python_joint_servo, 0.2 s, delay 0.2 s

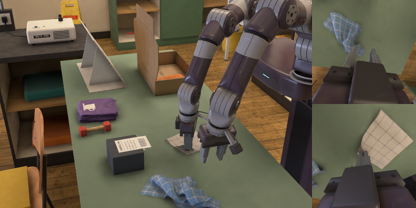R joints -36 65 22 58 -3 40 66, 446 86 28, -4 -7 -100, -45 -89 9, 2. L joints 27 42 22 80 20 46 -133, 461 333 152, -1 -28 -96, -100 1 0, 41. Torso joints 807. Base. Camera 847 1189 815, -22 -86 -47, -97 25 -1
right.servo_j([-0.635, 1.128, 0.388, 1.009, -0.052, 0.695, 1.147])
right.gripper.move(0.002)
left.servo_j([0.474, 0.731, 0.384, 1.402, 0.355, 0.795, -2.326])
left.gripper.move(0.041)
torso.move(0.807)
base.move(0.000, 0.000, 0.000)

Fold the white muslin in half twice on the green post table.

right.servo_j([-0.632, 1.142, 0.395, 1.002, -0.035, 0.659, 1.128])
right.gripper.move(0.017)
